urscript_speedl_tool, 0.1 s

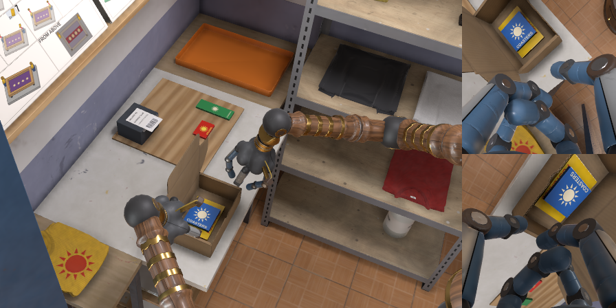R 131 1370 1068, -28 96 1, -84 -25 48, 45, tips 0 -34 178, 9 0 166, 0 30 179, 27 0 122. L -55 1295 834, 27 86 43, 91 -8 -41, 45, tips 0 35 178, -10 0 155, 0 -30 179, 26 0 114. Base. Camera 1555, 5 76 65, 100 -7 0

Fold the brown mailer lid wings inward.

speedl(in_tool([-0.118, 0.177, -0.067, 0.10, 0.13, 0.02]), a=5) # right
rq_move(197) # right
set_thumb([0.000, 0.000, 0.000]) # right
set_index([-0.023, 0.000, -0.011]) # right
set_middle([0.000, 0.000, 0.000]) # right
set_ring([-0.001, 0.000, -0.016]) # right
speedl(in_tool([0.011, -0.208, -0.003, 0.09, -0.33, 0.07]), a=5) # left
rq_move(196) # left
set_thumb([0.000, 0.000, 0.000]) # left
set_index([-0.021, 0.000, -0.010]) # left
set_middle([0.000, 0.000, 0.000]) # left
set_ring([0.000, 0.000, 0.000]) # left
set_base([0.000, 0.000, 0.00])
